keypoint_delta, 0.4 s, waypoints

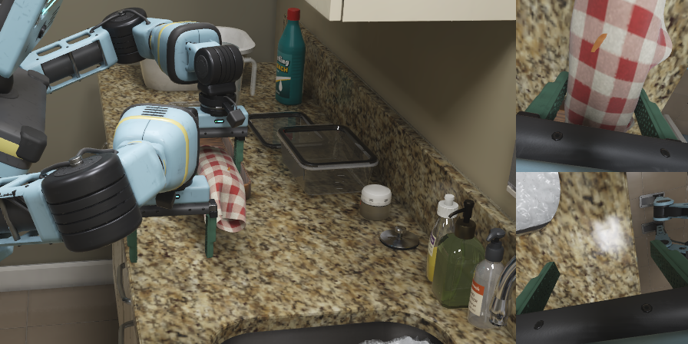R -110 666 1212, 0 100 -1, -98 0 -21, 110. L -54 655 1525, -1 100 -1, -97 -1 -23, 74. Base. Camera 787, 2 40 92, 100 -4 0

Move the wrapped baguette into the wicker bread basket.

R500500500499501500499500500 L494500599504500502495500499 B500500500
